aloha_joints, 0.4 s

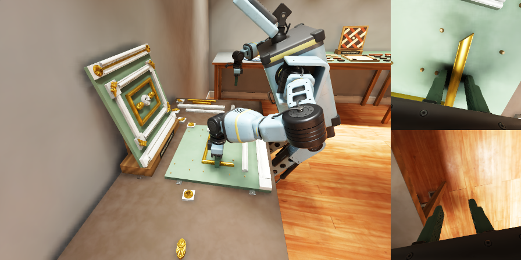R joints 86 102 -74 132 86 -76 30, 299 -452 97, 0 0 -100, 3 -100 0, 44. L joints 116 88 -114 124 -103 71 38, 347 426 29, 1 0 -100, 0 100 0, 32. Torso joints 420. Base. Camera 285 1068 623, 20 -82 -54, -98 -21 -5
[2.033, 1.530, -1.985, 2.162, -1.798, 1.238, 0.669, 0.29, 1.497, 1.778, -1.292, 2.308, 1.493, -1.330, 0.526, 0.40, 0.420, 0.000, 0.000, 0.000]

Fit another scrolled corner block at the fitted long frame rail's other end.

[2.041, 1.538, -1.972, 2.170, -1.787, 1.257, 0.664, 0.31, 1.497, 1.779, -1.293, 2.308, 1.493, -1.329, 0.526, 0.40, 0.420, 0.000, 0.000, 0.000]
